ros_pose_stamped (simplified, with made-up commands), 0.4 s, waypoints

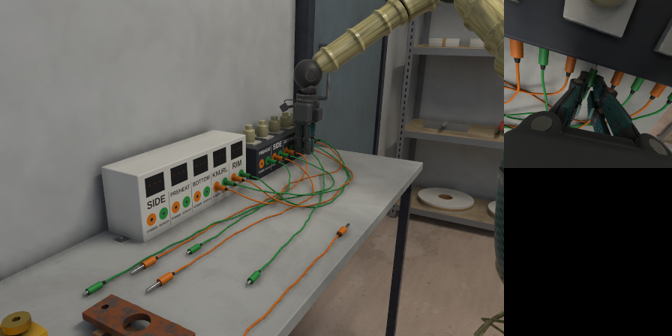R 632 -523 57, 2 -1 -100, -29 -96 0, 11. Camera 423 799 433, 26 -91 -32, -96 -28 -1
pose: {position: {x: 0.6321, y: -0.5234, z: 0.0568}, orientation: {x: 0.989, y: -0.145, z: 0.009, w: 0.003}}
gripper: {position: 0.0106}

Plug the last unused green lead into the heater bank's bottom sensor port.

pose: {position: {x: 0.6421, y: -0.5269, z: 0.0569}, orientation: {x: 0.989, y: -0.145, z: 0.009, w: 0.004}}
gripper: {position: 0.0000}
